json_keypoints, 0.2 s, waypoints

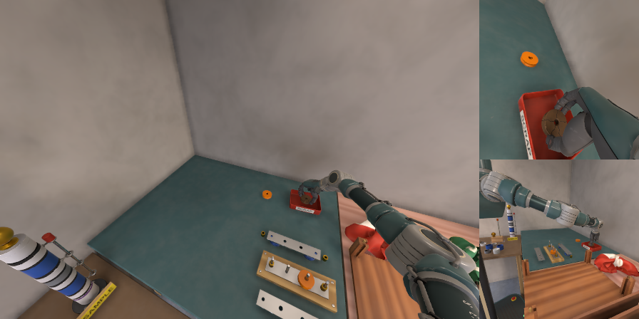R 691 -353 829, -1 0 -100, 90 43 -1, 44, tips 15 16 124, 24 75 125, 6 75 125, -10 42 57, -22 41 52. Base. Camera 143 -7 1453, 82 -1 -57, -2 -100 0
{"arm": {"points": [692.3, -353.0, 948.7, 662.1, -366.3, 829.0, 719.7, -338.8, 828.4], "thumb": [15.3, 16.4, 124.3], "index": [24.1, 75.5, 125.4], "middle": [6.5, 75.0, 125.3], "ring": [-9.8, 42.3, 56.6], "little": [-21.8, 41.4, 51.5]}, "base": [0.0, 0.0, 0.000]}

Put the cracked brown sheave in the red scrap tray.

{"arm": {"points": [691.2, -352.5, 930.7, 668.1, -362.8, 810.9, 712.3, -341.7, 810.5], "thumb": [16.1, 32.7, 121.6], "index": [23.0, 66.3, 123.4], "middle": [6.3, 65.8, 123.1], "ring": [-9.9, 42.0, 56.5], "little": [-21.1, 40.6, 52.2]}, "base": [-0.2, 0.2, 0.000]}
